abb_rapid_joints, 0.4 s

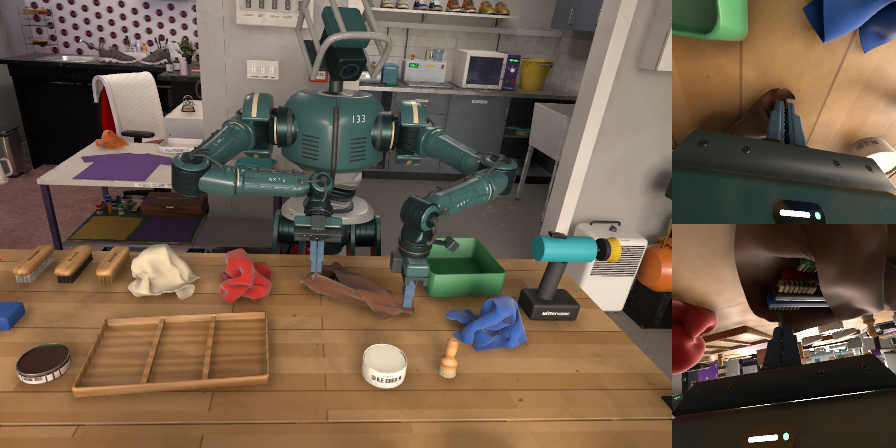R joints 81 23 -99 124 29 -96 103, 448 -40 66, 75 -1 -67, 1 100 -1, 2. L joints 84 33 -90 85 86 -87 -38, 517 160 33, -1 0 -100, 100 0 -1, 3. Torso joints 394. Base. Camera 1350 -55 604, -90 5 -43, 3 100 6
T_ROB_R: MoveAbsJ [81.0,23.1,-99.4,124.2,29.0,-96.0,103.0], vmax, fine, tool0;
T_ROB_R: g_MoveTo 1.9;
T_ROB_L: MoveAbsJ [83.9,33.5,-89.5,85.2,85.6,-87.0,-38.2], vmax, fine, tool0;
T_ROB_L: g_MoveTo 3.0;
Set_torso [394.0];
Set_base [0.0,0.0,0.0];

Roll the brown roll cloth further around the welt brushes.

T_ROB_R: MoveAbsJ [80.9,23.0,-99.4,124.1,29.0,-96.1,103.0], vmax, fine, tool0;
T_ROB_R: g_MoveTo 0.0;
T_ROB_L: MoveAbsJ [83.8,33.4,-89.6,85.2,85.5,-86.9,-38.2], vmax, fine, tool0;
T_ROB_L: g_MoveTo 0.0;
Set_base [0.0,-0.2,0.0];
